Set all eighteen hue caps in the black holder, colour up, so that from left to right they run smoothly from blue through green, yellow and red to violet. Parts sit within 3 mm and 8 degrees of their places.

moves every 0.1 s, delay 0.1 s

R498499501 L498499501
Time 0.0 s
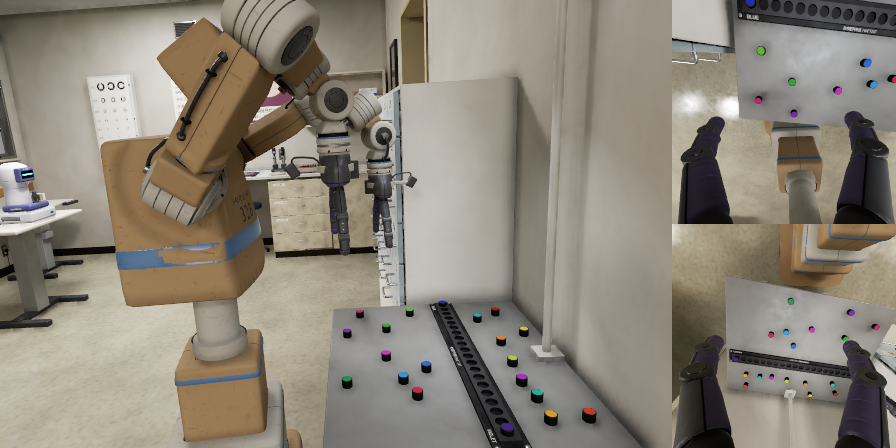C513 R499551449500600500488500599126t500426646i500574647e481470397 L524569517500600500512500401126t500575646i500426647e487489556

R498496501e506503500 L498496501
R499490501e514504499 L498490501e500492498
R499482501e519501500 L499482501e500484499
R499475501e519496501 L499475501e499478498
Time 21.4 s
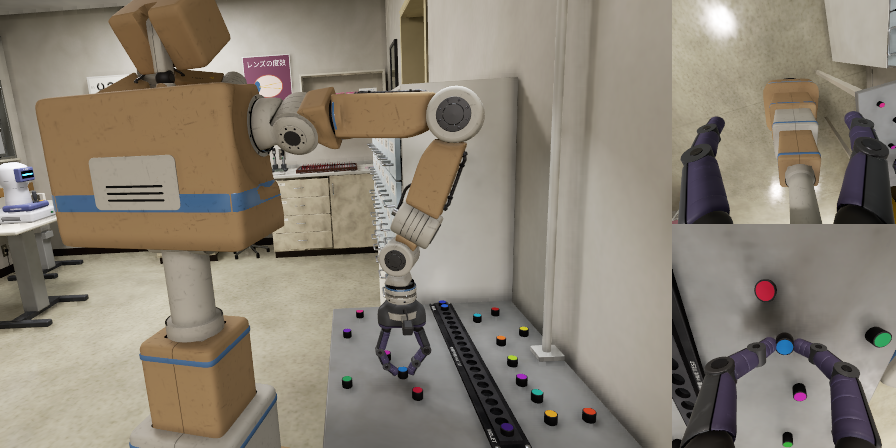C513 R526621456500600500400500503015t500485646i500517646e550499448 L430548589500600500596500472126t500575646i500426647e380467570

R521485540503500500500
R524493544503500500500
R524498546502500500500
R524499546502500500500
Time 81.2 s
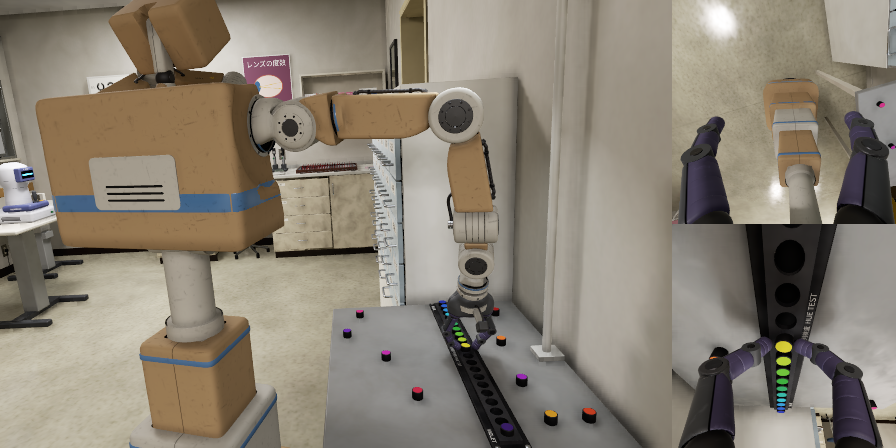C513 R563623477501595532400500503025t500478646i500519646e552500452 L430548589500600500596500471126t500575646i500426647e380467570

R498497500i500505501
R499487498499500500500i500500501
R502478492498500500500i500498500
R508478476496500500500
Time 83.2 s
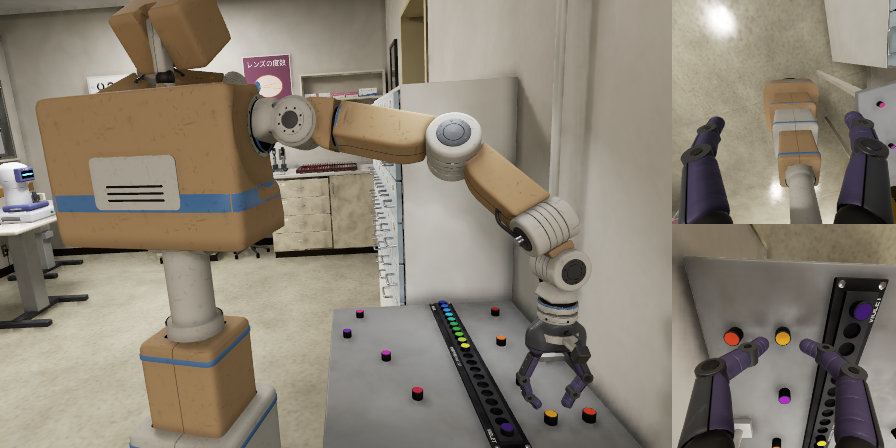C513 R583619419500600500400500503032t500475646i500525647e548514448 L430548590500600500596500471126t500575646i500426647e380467570

hold
R498498500
R497498501
hold
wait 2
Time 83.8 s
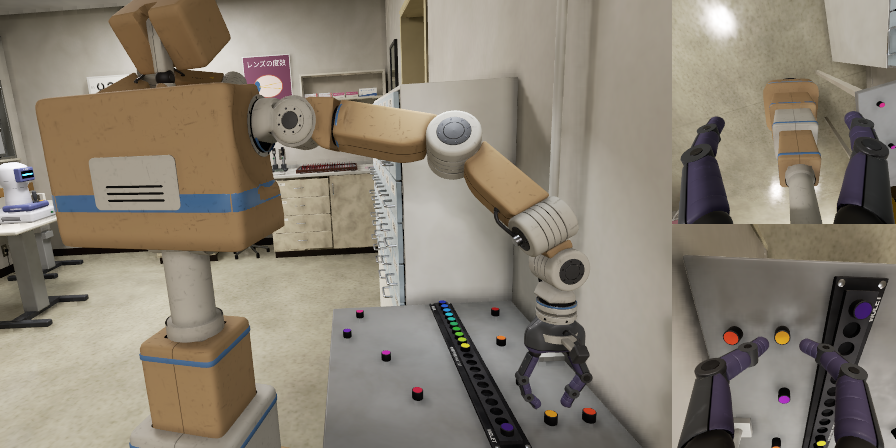C513 R583619419500600500400500503032t500475646i500525647e549513448 L430548589500600500596500471126t500575646i500426647e380467570

R499506500
R499513501
R499515501
R499511500
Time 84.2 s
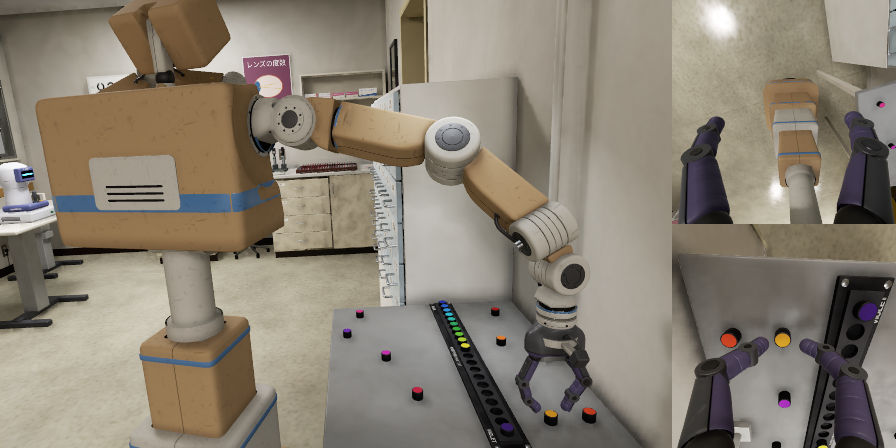C513 R583622419500600500400500503032t500475646i500525647e548517447 L430548589500600500596500471126t500575646i500426647e380467570

R499505500
hold
hold
hold
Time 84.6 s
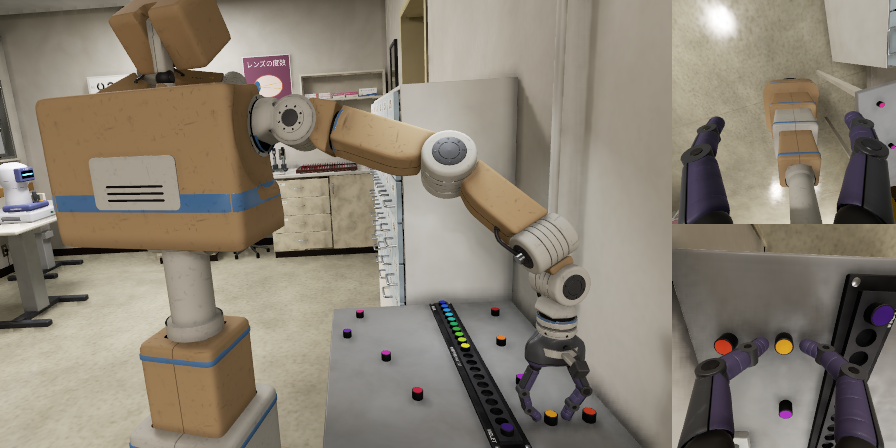C513 R583625419500600500400500503032t500475646i500525647e546521446 L430548589500600500596500471126t500575646i500426647e380467570

Rt500505500i500495500
hold
Rt500505500i500495500
Rt500505500i500495500
Rt500505500i500495500
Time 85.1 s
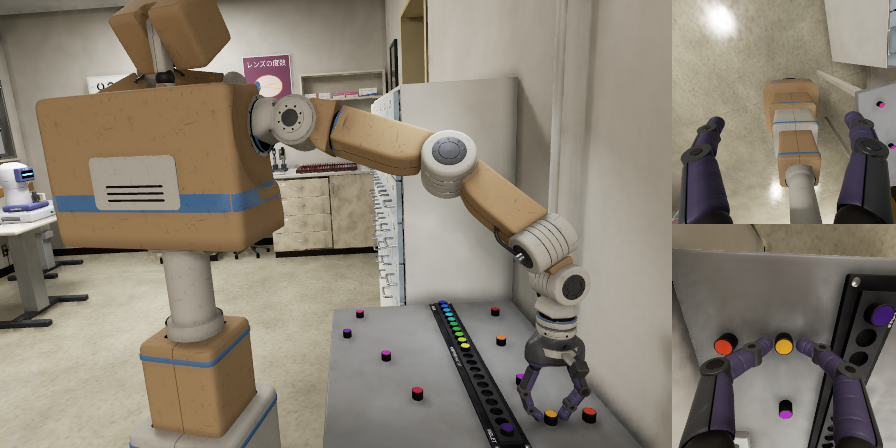C513 R583625419500600500400500503023t500480646i500520647e546521446 L430548589500600500596500471126t500575646i500426647e380467570

Rt500505500i500495500
Rt500502499i500496499
Rt500506497i500490496
Rt500510495i500484493
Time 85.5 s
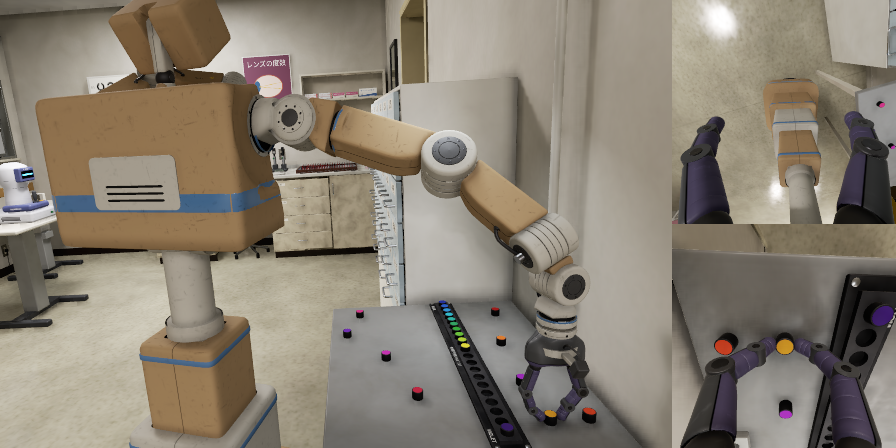C513 R583625419500600500400500503018t500484647i500518647e546521446 L430548589500600500596500471126t500575646i500426647e380467570

Ri500484493
R498493500t500511496i500484494
R497483501
R496476509502500499500
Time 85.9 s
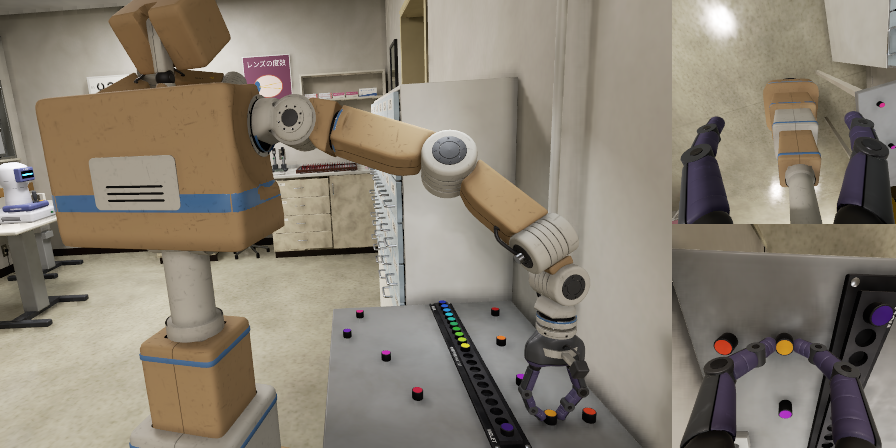C513 R583625419500600500400500503015t500484645i500516646e546520446 L430548589500600500596500471126t500575646i500426647e380467570

R490474522503500499500
R483479534503500500500
R478488543503500501500
R478496546503499501500e501475506
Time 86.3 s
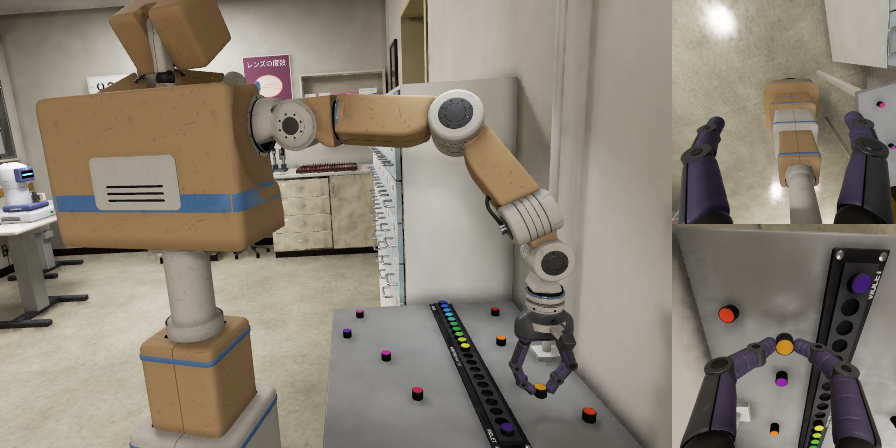C513 R580616427501600503400501503015t500485646i500517646e551502450 L430548590500600500596500472126t500575646i500426647e380467570

R479499547504499501500e501484507
R478499547504500501500e500487504
R479498547504500501500
R479498547504500501500
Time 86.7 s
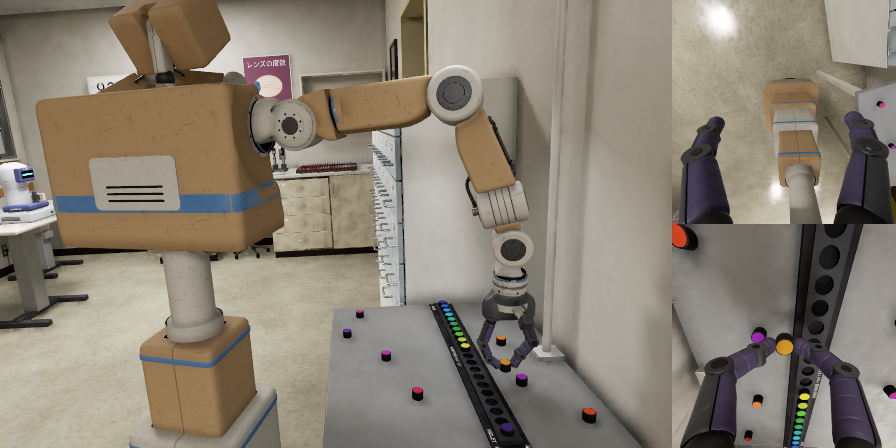C513 R572615447501600508400501502015t500485646i500517646e551492451 L430548590500600500596500471126t500575646i500426647e380467570

R480499545504500500500
R482502540503500500500
R487507528502500500500
R492510516
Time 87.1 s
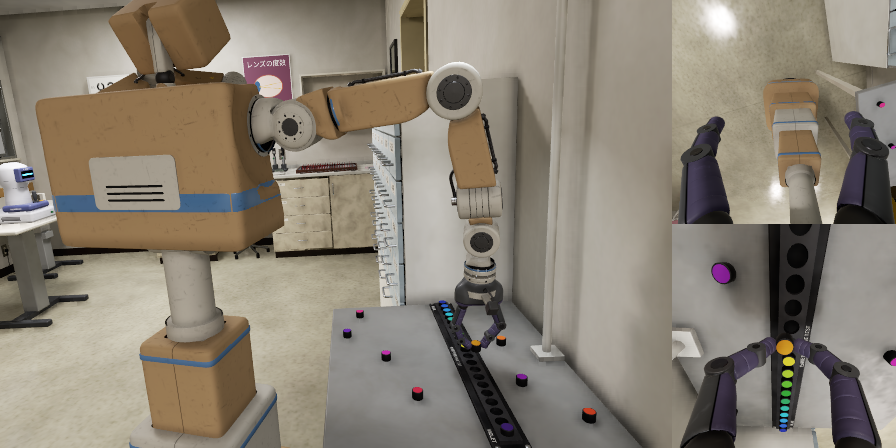C513 R565616466501599513400500502015t500485646i500517646e551491452 L430548590500600500596500471126t500575646i500426647e380467570

R496510506
R498507500501500500500
R499503499
hold
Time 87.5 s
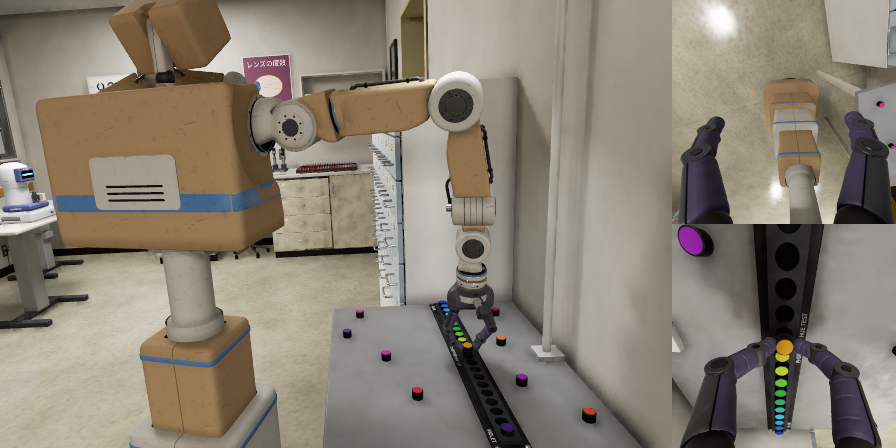C513 R563620470500599514400500502015t500485646i500517646e551495453 L430548589500600500596500471126t500575646i500426647e380467570

hold
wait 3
R499499498
hold
hold
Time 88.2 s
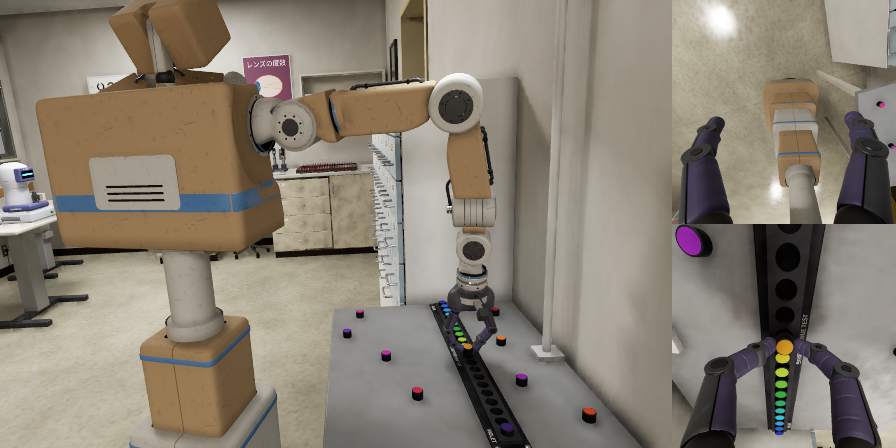C513 R563620470500599514400500502015t500485646i500517646e551495453 L430548589500600500596500471126t500575646i500426647e380467570

hold
R499501500
R499503500
R499502499
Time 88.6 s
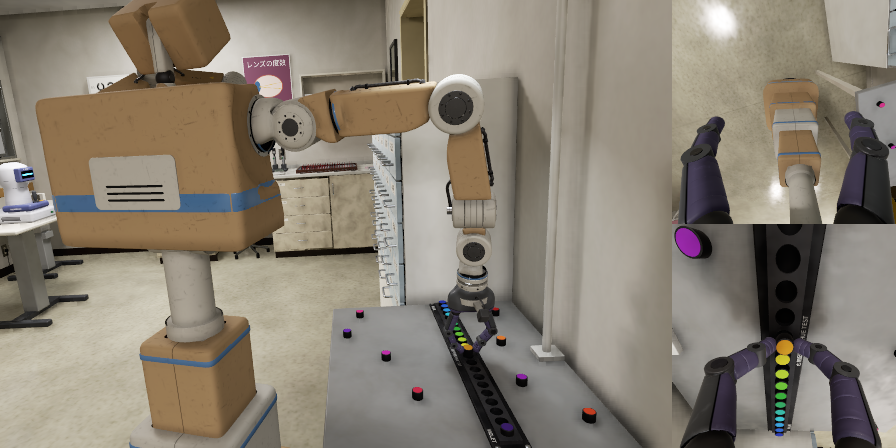C513 R563621470500599514400500502015t500485646i500517646e551496453 L430548589500600500596500471126t500575646i500426647e380467570

R499500498499500500500
R499501499496500500500
R499502502494500500500
R499501502495500500500
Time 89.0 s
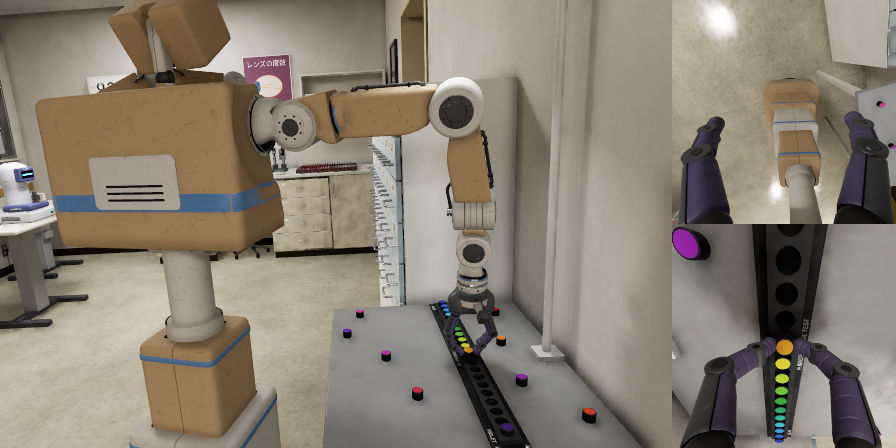C513 R563622470500599511400500502015t500485646i500517646e552497453 L430548589500600500596500471126t500575646i500426647e380467570

hold
hold
Rt500508497i500488495
Rt500503499i500496499
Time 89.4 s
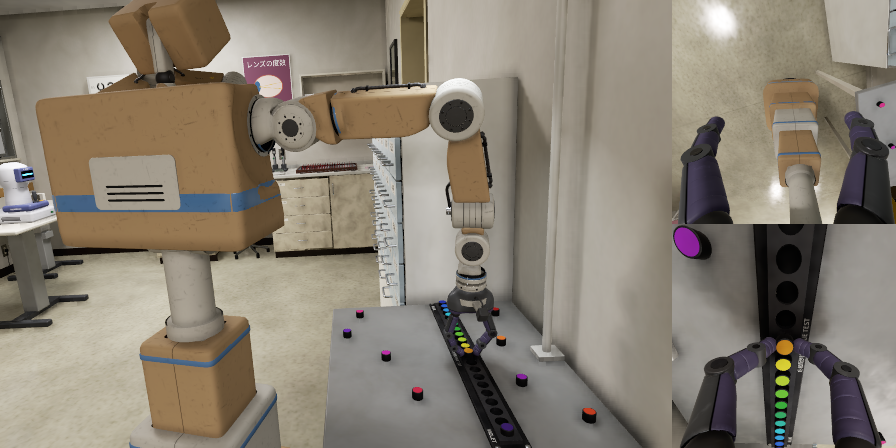C513 R563623470500600508400500502015t500484646i500516646e552498453 L430548590500600500596500471126t500575646i500426647e380467570

Rt500499500i500501500
Rt500497500i500503500
Rt500495500i500505500
Rt500493500i500508500
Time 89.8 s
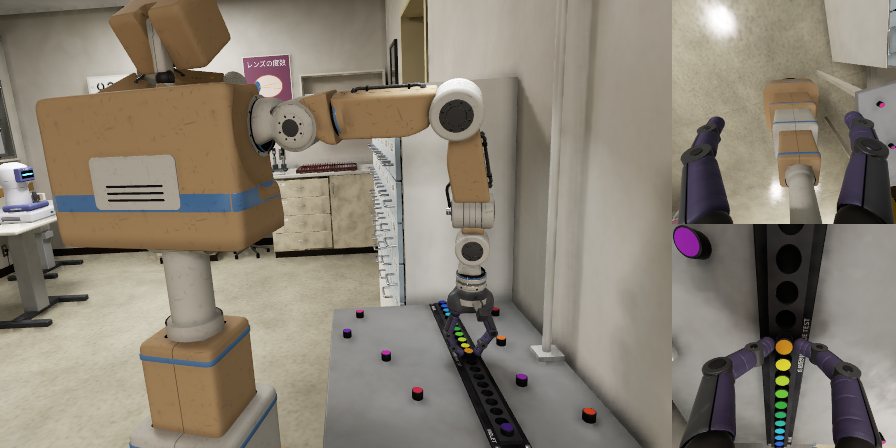C513 R563623470500600508400500502020t500481646i500518646e552498453 L430548589500600500596500471126t500575646i500426647e380467570

Ri500508501
Rt500497500i500504500
R499496499
R501487501i500499500
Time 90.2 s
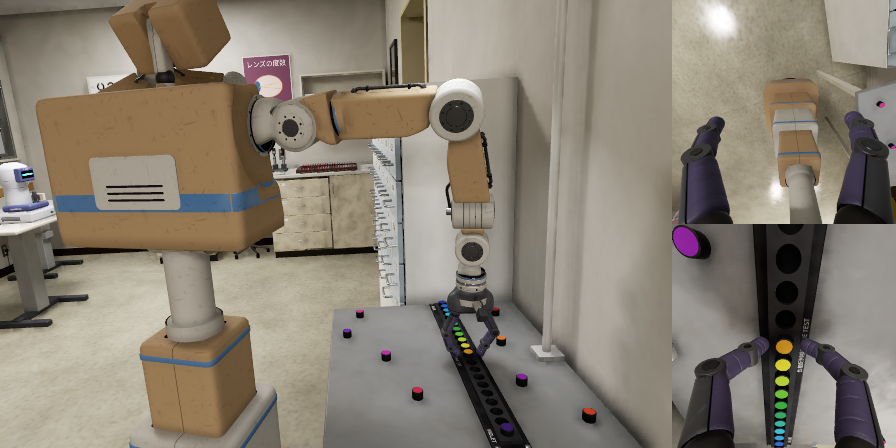C513 R563623470500600508400500502033t500475646i500525646e552498453 L430548589500600500596500471126t500575646i500426647e380467570

R506478505499500499500
R521479516497500499500
R535486527496500500500
R543494532496500500500
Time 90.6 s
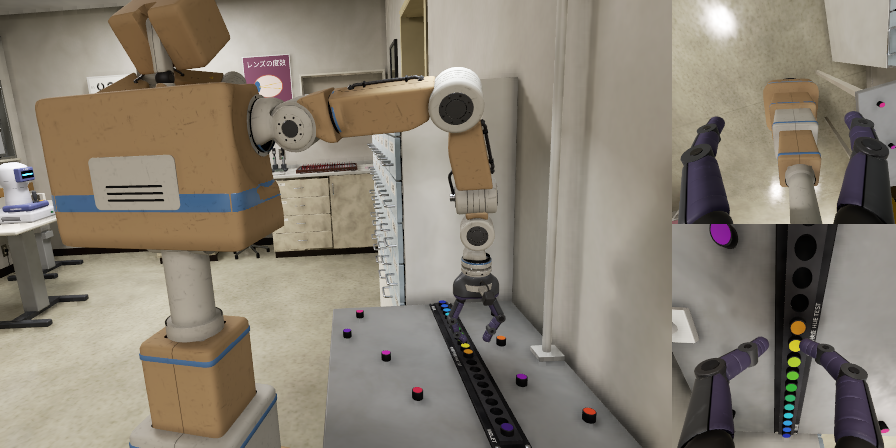C513 R569616475501600505400501502032t500475646i500524647e552494453 L430548589500600500596500472126t500575646i500426647e380467570

R543499532496501500500
R530505523
R516509514498500500500
R507507506
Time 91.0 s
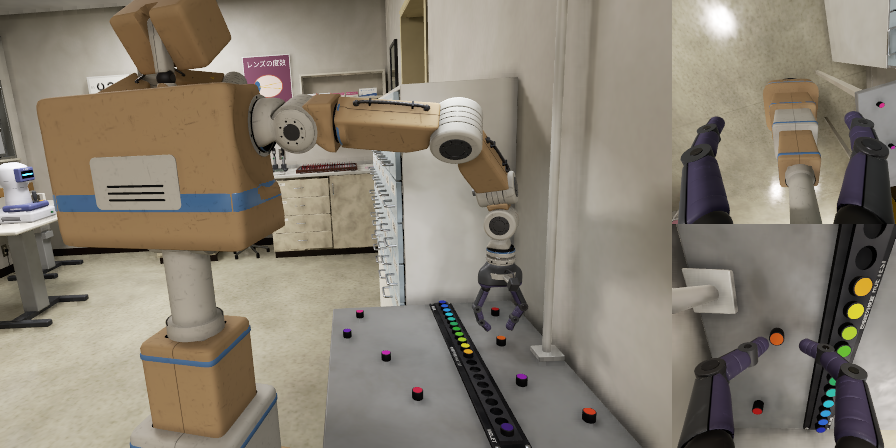C513 R585617486500600501400500503032t500475646i500524647e553508459 L431548590500600500596500471126t500575646i500426647e380467570

hold
hold
hold
R498506499
